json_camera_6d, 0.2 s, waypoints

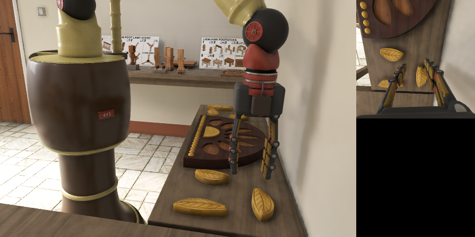R 157 102 601, -2 95 31, 100 5 -9, 54. Camera 1103, 2 -95 -31
{"arm": {"position": [0.157, 0.102, 0.601], "rotation": [0.098, -0.303, 0.948, 0.995, 0.047, -0.087], "gripper": 0.054}}

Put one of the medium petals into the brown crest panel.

{"arm": {"position": [0.167, 0.111, 0.573], "rotation": [0.097, -0.303, 0.948, 0.995, 0.047, -0.087], "gripper": 0.054}}
